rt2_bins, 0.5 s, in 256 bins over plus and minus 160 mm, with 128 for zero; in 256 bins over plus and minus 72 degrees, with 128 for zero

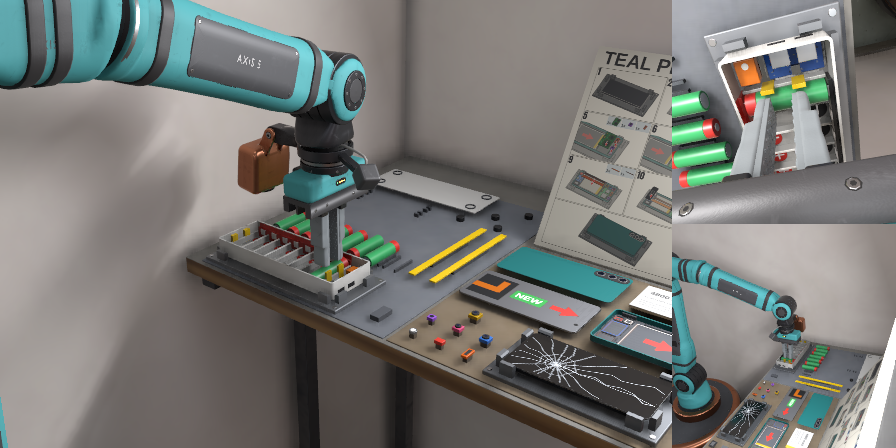R 564 -254 850, 0 0 -100, -81 58 0, 14. Camera -405 -367 1337, 90 10 -41, 10 -100 -2

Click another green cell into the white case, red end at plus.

0 177 87 131 128 128 128 76
